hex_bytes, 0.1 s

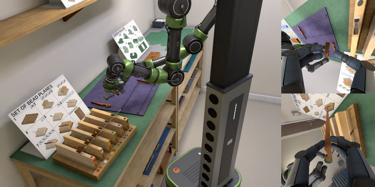R -224 753 1189, -65 46 -61, 37 89 27, 10, tips 0 -15 145, 12 13 146, -12 13 147. L -193 739 1131, 6 83 55, -67 44 -59, 24, tips 0 21 129, 12 -20 130, -12 -20 130. Base. Camera 972, -4 55 83, 100 8 0

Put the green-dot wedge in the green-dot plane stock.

801800806800800800FFF8008008008008008008008008007F980B864800800800D7F8007D98018008348018008367FE800800800
